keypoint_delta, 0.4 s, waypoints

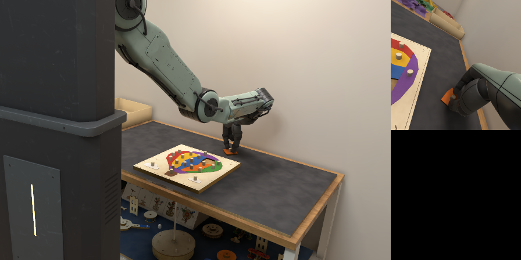R 186 543 1422, -1 100 0, -50 0 86, 7, tips 19 37 149, 21 76 150, 8 52 89, -13 49 79. Base. Camera 579, 2 32 95, 100 -8 0

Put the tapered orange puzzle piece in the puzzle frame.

R499500500498501505504501494t500505500i500496500m500500500r500500500 B500500501
